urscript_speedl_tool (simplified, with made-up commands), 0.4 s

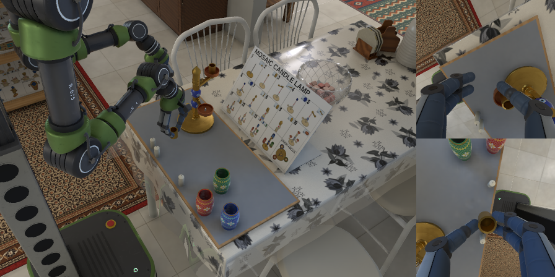R -83 931 934, 2 98 -19, -67 -13 -73, 18, tips 0 -18 145, 12 18 146, -12 16 146. L -162 972 1238, 0 100 0, 100 0 2, 35, tips 0 27 145, 12 -25 147, -12 -26 147. Base. Camera 1892, 2 72 69, 100 -3 0

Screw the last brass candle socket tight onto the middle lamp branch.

right: speedl(in_tool([-0.031, -0.194, -0.094, -0.02, -0.01, 0.12]), a=5)
right: rq_move(248)
right: set_thumb([0.000, 0.000, 0.000])
right: set_index([0.000, 0.000, 0.000])
right: set_middle([0.000, 0.000, 0.000])
left: speedl(in_tool([0.000, 0.000, 0.000, 0.00, 0.00, 0.00]), a=5)
left: rq_move(183)
left: set_thumb([0.000, 0.000, 0.000])
left: set_index([0.000, 0.000, 0.000])
left: set_middle([0.000, 0.000, 0.000])
set_base([0.000, 0.000, 0.000])
